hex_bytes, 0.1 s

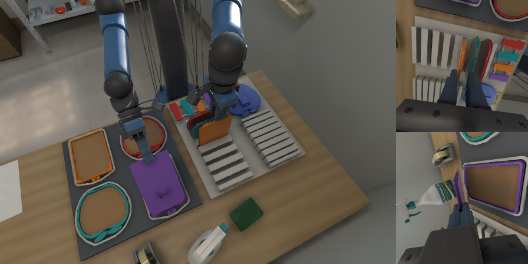R -150 588 241, 33 61 -72, -26 79 55, 5. L 54 520 357, -2 100 1, -43 -2 90, 20. Base. Camera 741, 0 87 49, 100 0 0

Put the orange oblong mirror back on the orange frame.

800800800800800800FF8800800800800800800CA8800800800
